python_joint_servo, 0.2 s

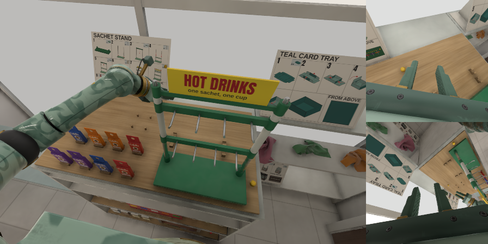R joints 114 68 -71 86 -122 135 -83, 444 -405 514, 28 31 -91, -84 53 -7, 30. L joints 44 41 -44 97 72 -61 17, 584 177 192, 60 -47 -65, -61 -79 1, 38. Torso joints 440. Base. Head 12 50. Camera 111 16 613, 63 13 -77, 21 -98 0
right.servo_j([1.997, 1.194, -1.245, 1.493, -2.135, 2.357, -1.444])
right.gripper.move(0.030)
left.servo_j([0.770, 0.713, -0.767, 1.695, 1.260, -1.061, 0.293])
left.gripper.move(0.038)
torso.move(0.440)
base.move(0.000, 0.000, 0.000)
head.move(0.209, 0.871)

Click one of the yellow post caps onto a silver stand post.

left.servo_j([0.749, 0.641, -0.789, 1.539, 1.115, -1.048, 0.375])
